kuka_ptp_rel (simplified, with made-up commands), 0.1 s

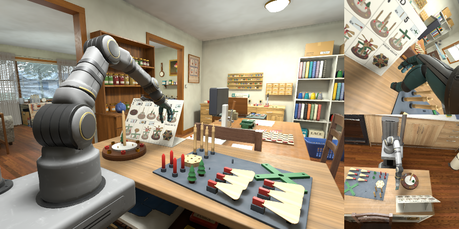R joints -27 34 -16 82 -14 30 34, 619 117 1009, 2 -3 -100, 99 -15 2, 40, tips 13 13 104, 20 66 106, 5 65 106. Torso joints 578. Base. Camera -141 -425 1190, 82 54 -16, 55 -83 0

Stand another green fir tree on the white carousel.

PTP_REL {A1 6.40, A2 -1.91, A3 4.16, A4 2.68, A5 2.79, A6 -1.55, A7 -7.84}
